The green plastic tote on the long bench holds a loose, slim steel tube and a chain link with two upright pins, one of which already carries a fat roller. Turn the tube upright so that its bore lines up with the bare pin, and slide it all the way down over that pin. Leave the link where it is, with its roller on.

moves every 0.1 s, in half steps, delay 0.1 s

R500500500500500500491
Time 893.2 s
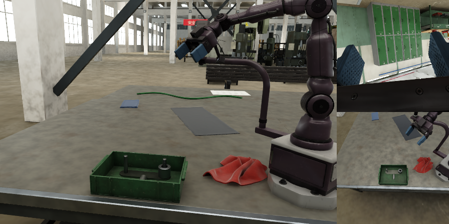C513 R515507487431563463550504413094e615467472

R480522499503492497500
R452556498505478491493
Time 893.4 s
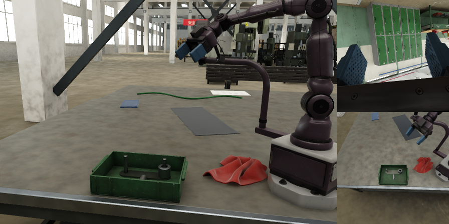C513 R514507487432563463550504414085e615467472

R434580497506470489500
R432588498506468489494
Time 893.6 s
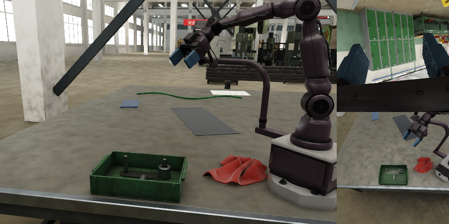C513 R508515487438566458559504419078e607468474

R436590496504468490500
R441594494504468490494
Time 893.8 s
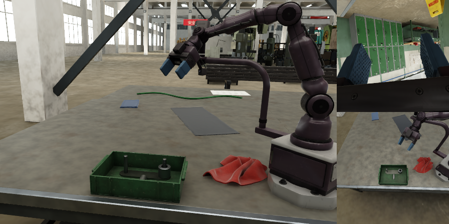C513 R501524487446570453568503427072e595472476

R445596492505468491500
R451598492504468494494
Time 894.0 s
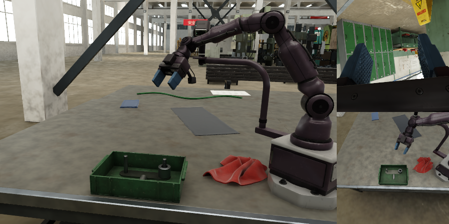C513 R495535486455573448577501436066e584478479

R456602492502468495500
R461604490502470495493
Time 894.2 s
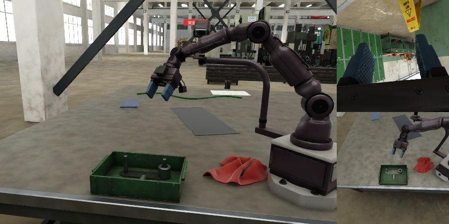C513 R489545485464574444584500445060e575485482

R465604488503470497500
R471606486502472499494
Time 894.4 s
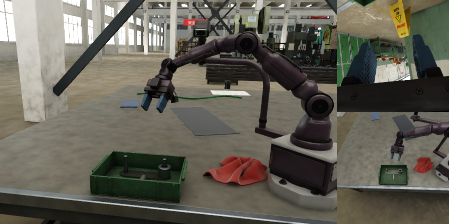C513 R485556484472575441589498455053e567494484

R475608486500474500500
R481608486501474502500
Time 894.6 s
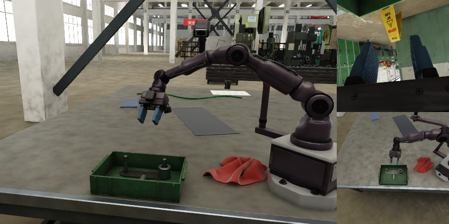C513 R482568483479576438594498465047e560504486

R486606486501476502500
R489602485502478504500
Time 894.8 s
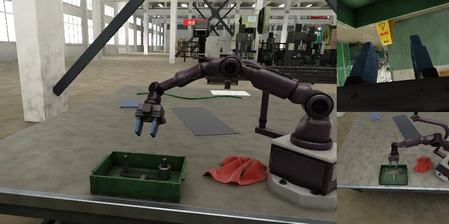C513 R481580481484576437597499475047e555514487

R492588486500482504500
R495568489500488504500
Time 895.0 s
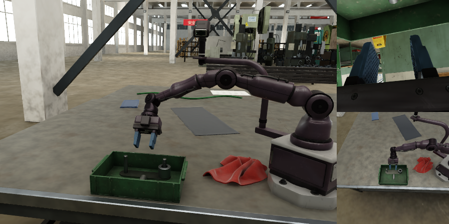C513 R480590480489576436598500482047e552524488

R498542494502494504500
R499518498501498502500
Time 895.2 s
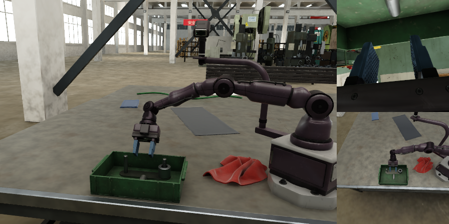C513 R479597479490575435599501486047e551532488

hold
hold
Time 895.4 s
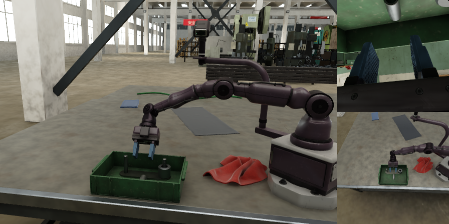C513 R479598478490575435599502487047e551533488

R499504498
R497534482
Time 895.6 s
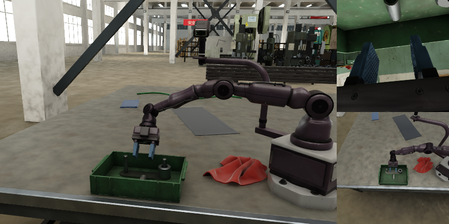C513 R479598478490575435599502487047e551534488

R495566467498500501500
R495572467
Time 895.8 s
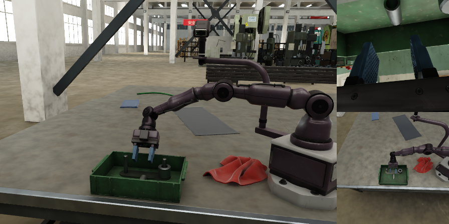C513 R479603476490575435599501487047e550535488

R495558478
R497542486
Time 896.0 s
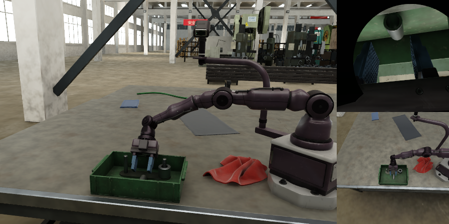C513 R478610473490575435599502487047e550542487

R499532492
R498518496
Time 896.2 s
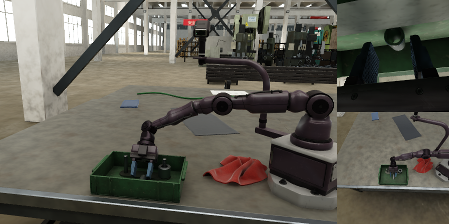C513 R478614472490575435599502487047e550547486

hold
hold
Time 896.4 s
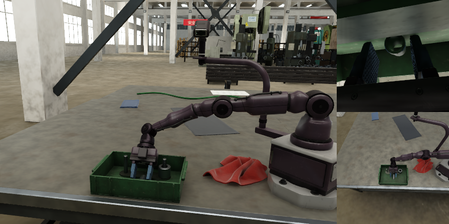C513 R478616471490575435599502487047e550550486

hold
R500500500500500500460
R500500500500500500460
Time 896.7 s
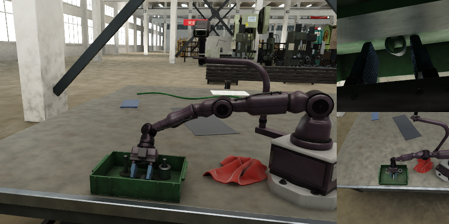C513 R478616471490575435599502487047e550550486

R500500500500500500461
hold
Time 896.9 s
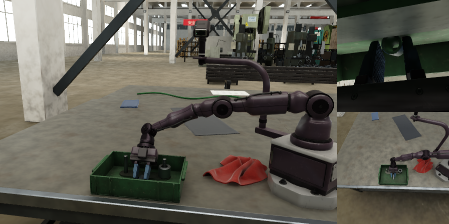C513 R478616471490575435599502487029e550550486

hold
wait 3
R497464503
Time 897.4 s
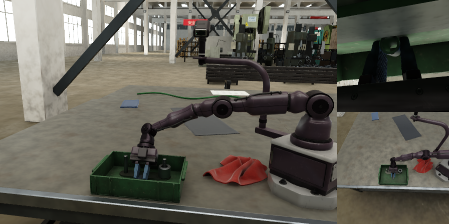C513 R478616471490575435599502487022e550550486

R495428509503498501500
R485410517520486511500
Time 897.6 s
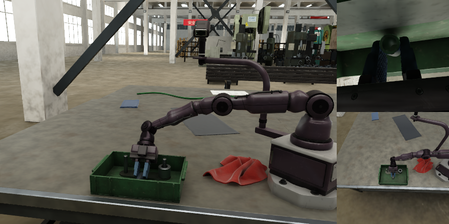C513 R477611472490575435599502487022e550548486

R482418520538474519500
R479432522547468526500
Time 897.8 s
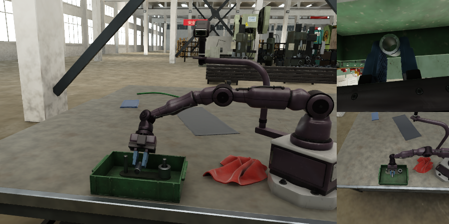C513 R476602474490580441599508494022e549539485

R479448522551464529500
R480460519553464528500
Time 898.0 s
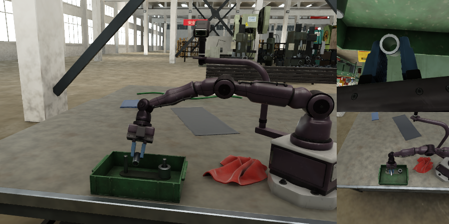C513 R474595476488589456598518508022e549531482

R479468517553464528500
R481476516551464529500
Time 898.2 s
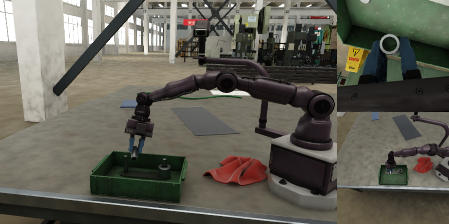C513 R471591478483594472594524525022e550525477

R483480518551464529500
R485484515553464530500
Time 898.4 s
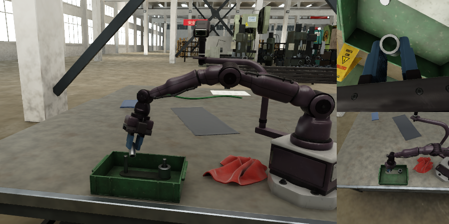C513 R470589480478596483588527539022e551520472

R485488515553464530500
R485494515553464528500
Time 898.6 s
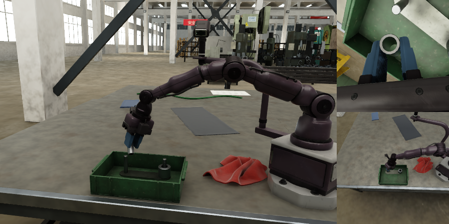C513 R468587482466594502576527559022e552515467

R485498517551466529500
R487504516551466529500
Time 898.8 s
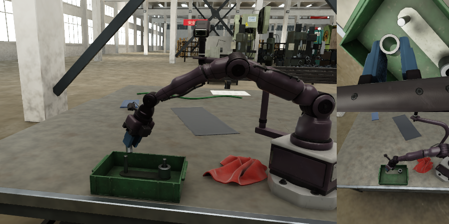C513 R466587483455588514565521573022e554512463

R487508516550466527500
R489514515542470524500
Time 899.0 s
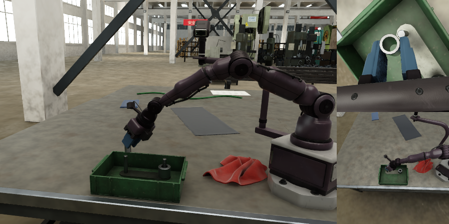C513 R465588485444579524553512584022e555511458

R491518515534476521500
R492516512520488511500
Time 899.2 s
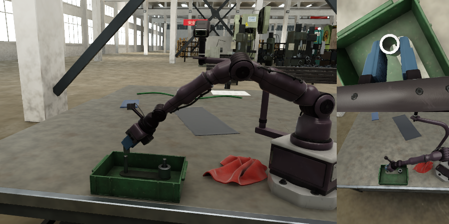C513 R464589487435570528543503590022e555512455

R493512509506496504500
hold
